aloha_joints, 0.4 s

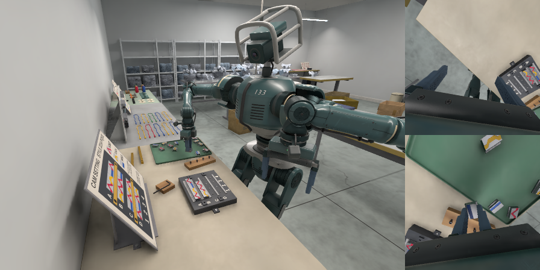R joints 77 79 -101 138 -109 77 113, 281 -281 71, 0 0 -100, -78 -63 0, 21. L joints 136 90 -122 133 -80 100 -113, 297 349 233, 1 0 -100, 39 -92 0, 110. Torso joints 421. Base. Camera 752 634 574, -49 -79 -38, -85 53 0
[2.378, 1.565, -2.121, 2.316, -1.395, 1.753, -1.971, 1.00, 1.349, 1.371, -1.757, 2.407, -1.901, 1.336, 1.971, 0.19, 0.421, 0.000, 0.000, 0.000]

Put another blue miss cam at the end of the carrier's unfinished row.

[2.378, 1.566, -2.120, 2.315, -1.394, 1.753, -1.973, 1.00, 1.386, 1.035, -1.754, 2.321, -1.873, 1.384, 1.485, 0.11, 0.420, 0.000, 0.000, 0.000]
